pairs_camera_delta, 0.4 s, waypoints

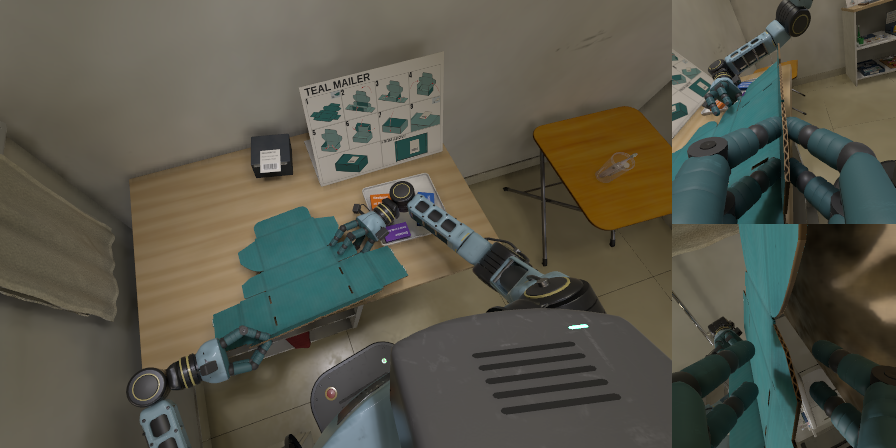R 18 73 894, -74 67 -6, 39 51 77, 42, tips 18 -29 131, 19 29 131, -19 29 131, -19 -29 131. L -153 248 712, 89 -26 38, 33 93 -13, 0, tips 19 5 130, 19 -7 130, -19 -7 130, -19 5 130. Base. Camera 1701, -1 -43 -90

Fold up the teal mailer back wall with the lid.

R: position x=+0 y=+0 z=+0 rotation rx=+0.0 ry=+0.1 rz=+0.1 grip=-11 thumb thumb_x=+0 thumb_y=+6 thumb_z=+0 index index_x=+0 index_y=-5 index_z=+0 middle middle_x=+0 middle_y=-5 middle_z=+0 ring ring_x=+0 ring_y=+5 ring_z=+0 | L: position x=+0 y=+0 z=+0 rotation rx=+0.0 ry=+0.1 rz=+0.0 thumb thumb_x=+0 thumb_y=-30 thumb_z=-21 index index_x=+0 index_y=+41 index_z=-36 middle middle_x=+0 middle_y=+41 middle_z=-38 ring ring_x=+0 ring_y=-39 ring_z=-37 | base forward=+0 left=+0 turn_left=+0.0
